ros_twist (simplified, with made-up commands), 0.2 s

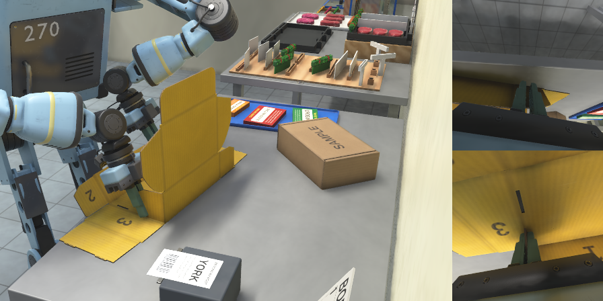R 489 -73 18, 42 11 -90, -26 97 -1, 3. L 281 151 35, 48 23 -85, -28 96 10, 8. Base. Camera 1294 -691 659, -60 67 -44, 73 68 2

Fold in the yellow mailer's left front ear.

right_twist: {linear: {x: 0.000, y: 0.000, z: 0.000}, angular: {x: 0.00, y: 0.00, z: 0.00}}
right_gripper: {position: 0.003}
left_twist: {linear: {x: -0.023, y: 0.064, z: -0.012}, angular: {x: 0.05, y: 0.03, z: 0.03}}
left_gripper: {position: 0.006}
cmd_vel: {linear: {x: 0.000, y: 0.000}, angular: {z: 0.00}}
